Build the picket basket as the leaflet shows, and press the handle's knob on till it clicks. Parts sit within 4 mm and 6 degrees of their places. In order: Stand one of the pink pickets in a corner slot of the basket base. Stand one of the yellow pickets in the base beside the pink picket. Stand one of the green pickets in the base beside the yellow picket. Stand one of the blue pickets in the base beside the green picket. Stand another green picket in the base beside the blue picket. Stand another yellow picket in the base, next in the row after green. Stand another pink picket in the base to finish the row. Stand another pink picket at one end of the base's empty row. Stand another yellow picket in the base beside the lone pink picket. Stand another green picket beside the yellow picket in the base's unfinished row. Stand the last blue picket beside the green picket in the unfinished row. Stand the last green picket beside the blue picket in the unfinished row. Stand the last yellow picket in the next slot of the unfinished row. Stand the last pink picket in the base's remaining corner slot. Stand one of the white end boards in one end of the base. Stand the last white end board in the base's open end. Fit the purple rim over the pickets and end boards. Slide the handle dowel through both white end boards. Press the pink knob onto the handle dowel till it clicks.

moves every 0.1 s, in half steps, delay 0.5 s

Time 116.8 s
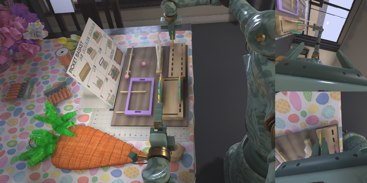C548 R511732546500600500599500488005e582679540 L490677376512500599500400500110e538682275

R498466419
R498484404
R498496398
R499500396
R499502396
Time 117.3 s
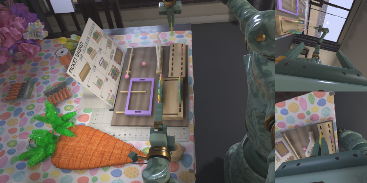C548 R511709543499600500599501488005e580674539 L490677376512500599500400500110e538682275

R499500396
R497500396
R497502396
R499502396
R499500396e436498470
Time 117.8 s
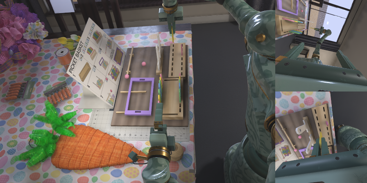C548 R510704518500600501599500489005e574673538 L490677376512500599500400500110e538682275

R498500398e434496465
R499500396
R497500398
R497500398e429496442
R499500396e433492437
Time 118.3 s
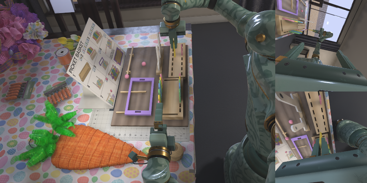C548 R509704489500600501599500489005e560674533 L490677376512500599500400500110e538682275

R499500396e434500431
R498508400e438514428
R498520411
R499540434
R501558460
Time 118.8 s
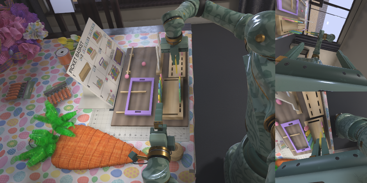C548 R508704461500600501599500489005e540673520 L490677376512500599500400500110e538682275

R503576486
R503586505
R502572511
R503550509
R502524507e509522505
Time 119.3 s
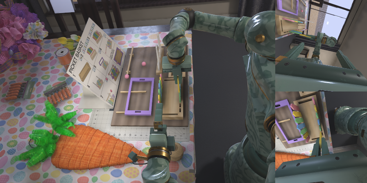C548 R508709437500600501599500489005e526676502 L490677376512500599500400500110e538682275

R501506503
hold
hold
R499506497500498500506
R499512497
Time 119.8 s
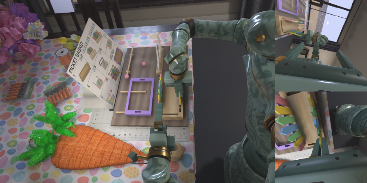C548 R508728436500600500599500489005e527689504 L490677376512500599500400500110e538682275

R499514497
R501516498
R502522501
R500524500
R500514500
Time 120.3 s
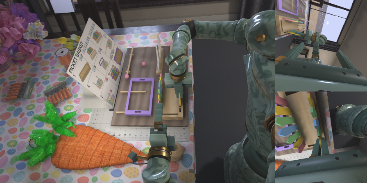C548 R508730437500600500599500489005e528691504 L490677376512500599500400500110e538682275

hold
R502500501
hold
hold
hold
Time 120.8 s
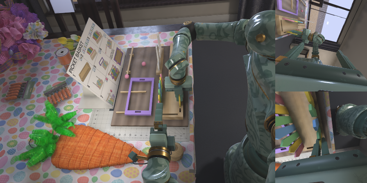C548 R508735436500600500599500489005e529694504 L490677376512500599500400500110e538682275

R500498500500500500519
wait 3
R502482501
R502454501
R503432503
R503422509
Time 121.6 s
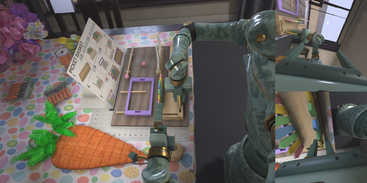C548 R507736436500600500599500489024e529694504 L490677376512500599500400500110e538682275

R505432529
R509458556e528478543
R513482580
R516494598
R517498607
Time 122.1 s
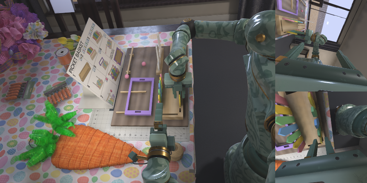C548 R508727437500600500599500489024e528688504 L490677376512500599500400500110e538682275

R517500607
R516500609502502501500
R517500607
R517498607
R517498607
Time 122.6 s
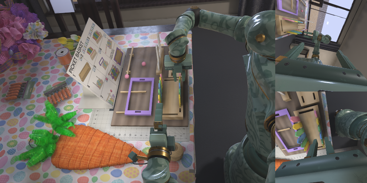C548 R510717454500600500599500489024e538682517 L490677376512500599500400500110e538682275

R516500609
R517500607501500498500
R517500607
R515500606
R515506600
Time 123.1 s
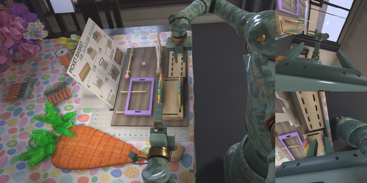C548 R515717483499600500599501489024e563679534 L490677376512500599500400500110e538682275

R512516582
R509528556
R505540529
R502536511
R501518503
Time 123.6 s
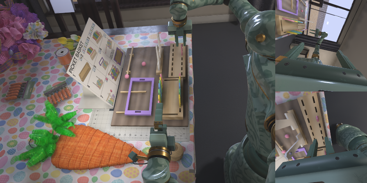C548 R519717513500600499599500489024e584676540 L490677376512500599500400500110e538682275

hold
hold
hold
R499522497
R499546497
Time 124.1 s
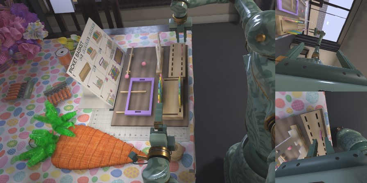C548 R521725526500600500599500489024e591677541 L490677376512500599500400500110e538682275

R499552497
R499542497
R501524498
hold
hold
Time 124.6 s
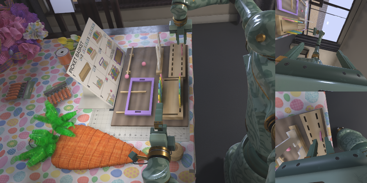C548 R521729526500600500599500489024e591677541 L490677376512500599500400500110e538682275

R501498498500500500476
hold
hold
hold
hold
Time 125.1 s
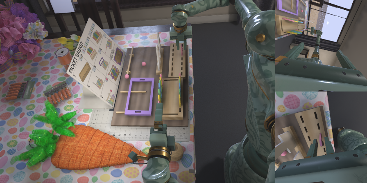C548 R521736526500600500599500488024e591678541 L490677376512500599500400500110e538682275

hold
hold
hold
R502476501
R502450501
R500428500
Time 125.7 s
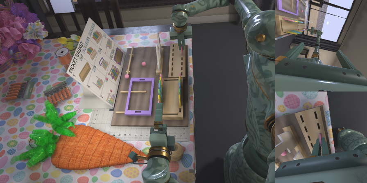C548 R521736526500600500599500488005e591678540 L490677376512500599500400500110e538682275

R500412500
R499404491
R497404478
R494424454
R490446429500500500500
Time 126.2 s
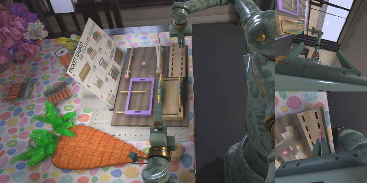C548 R521731526500600500599500489005e591678541 L490677376512500599500400500110e538682275

R486472409
R486490396
R488498392
R486500392
R486500390
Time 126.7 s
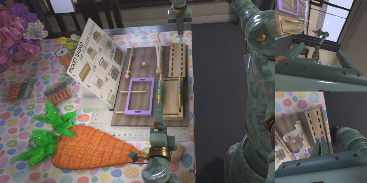C548 R520707521500600500599500489005e585675540 L490677376512500599500400500110e538682275

R486500390e415494463
R486500392
R486500392
R486502392e417494440
R486500392
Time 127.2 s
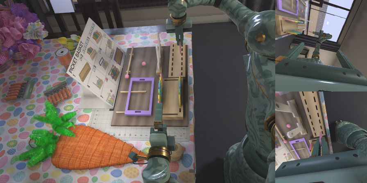C548 R516704493500600501599500489005e567675536 L490677376512500599500400500110e538682275

R486500390
R486502390
R485506394
R486514398e447500419
R489534420
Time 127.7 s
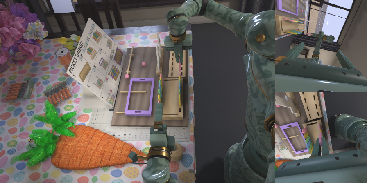C548 R512704463500600501599500489005e543674523 L490677376512500599500400500110e538682275

R493556447497498501500
R497580478
R500592500
R502578511
R502554511
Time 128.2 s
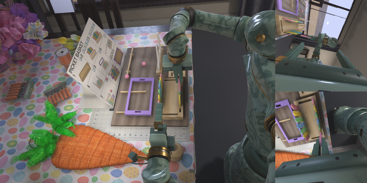C548 R508705434501600501599500489005e525673500 L490677376512500599500400500110e538682275

R503528505
hold
hold
hold
R497504501500500500506
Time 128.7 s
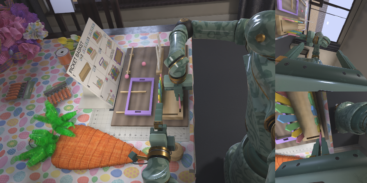C548 R507725429500600500599500489005e523685497 L490677376512500599500400500110e538682275

R496510501e501514498
R498514499
R500516500
R502522501
R502524501
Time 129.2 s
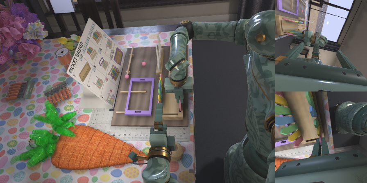C548 R507729429500600500599500489005e524687498 L490677376512500599500400500110e538682275

R500514500
hold
hold
hold
R500500500500500500525
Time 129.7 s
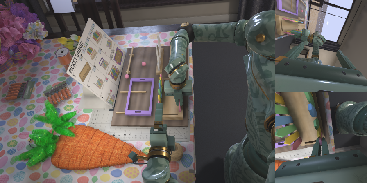C548 R507734430500600500599500489005e525691498 L490677376512500599500400500110e538682275

hold
hold
hold
R502484501
R502456501
R500426500
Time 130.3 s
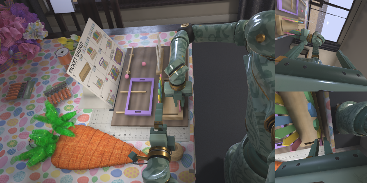C548 R507735430501600500599499489030e525692498 L490677376512500599500400500110e538682275

R503406499
R501402503
R499406508e497440497
R494426523
R490456547
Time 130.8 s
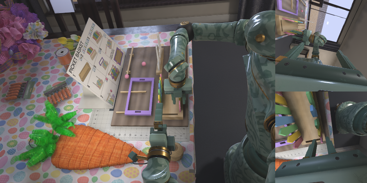C548 R507729430500600500599500489030e524689498 L490677376512500599500400500110e538682275

R484478573
R480490590
R477496600502502501500
R476498602
R476498602e553498556
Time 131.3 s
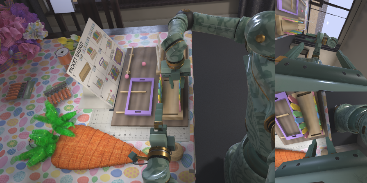C548 R506706433500600500599500490030e523673498 L490677376512500599500400500110e538682275

R476498602e548502546
R476498604e549496542
R476498602
R476496604
R476498602
